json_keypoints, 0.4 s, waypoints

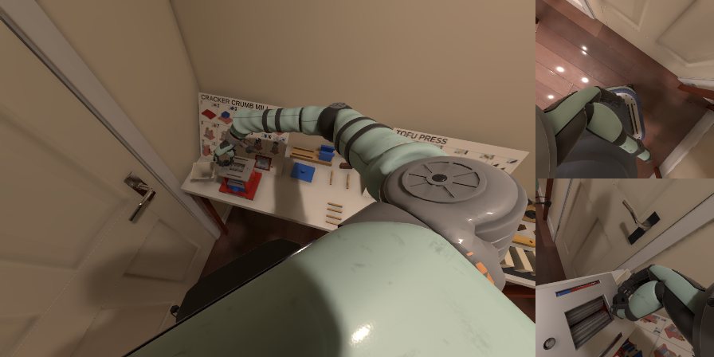R 518 -99 993, -1 0 -100, 28 96 -1, 21, tips 13 23 105, 18 57 105, 4 57 105. L 161 205 618, 53 -68 -51, 27 -43 86, 81, tips 13 10 103, 18 -89 104, 3 -90 105. Base. Head -29 57. Camera 54 -33 1563, 47 -26 -84, -48 -88 0
{"right": {"points": [519.2, -98.0, 1113.4, 512.5, -118.4, 993.6, 524.2, -78.7, 993.3], "thumb": [13.0, 22.8, 104.7], "index": [18.0, 56.9, 105.4], "middle": [3.7, 56.8, 105.5]}, "left": {"points": [96.6, 286.2, 678.6, 174.0, 183.1, 660.9, 147.0, 226.7, 574.4], "thumb": [12.7, 10.4, 103.3], "index": [17.8, -89.1, 104.2], "middle": [3.4, -89.6, 105.2]}, "base": [0.0, 0.0, 0.000], "head": [-0.499, 0.999]}

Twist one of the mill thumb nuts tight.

{"right": {"points": [520.1, -97.7, 1112.4, 514.2, -108.5, 992.5, 524.0, -87.9, 992.3], "thumb": [14.0, 36.9, 99.8], "index": [17.6, 44.8, 102.0], "middle": [3.6, 49.0, 103.1]}, "left": {"points": [96.4, 286.2, 678.5, 173.8, 183.1, 661.0, 146.9, 226.6, 574.4], "thumb": [12.7, 10.3, 103.3]}}
